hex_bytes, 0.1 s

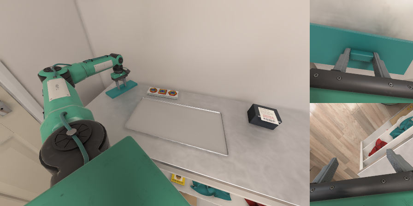R 578 281 -162, 0 100 0, -67 0 74, 110. L -259 485 761, 0 100 0, -65 0 -76, 49. Base. Head 48 41. Camera 547, 0 65 76, 100 0 0

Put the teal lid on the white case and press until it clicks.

8008008008008008000008A67687A67FE7FE8D09FF800800800800800
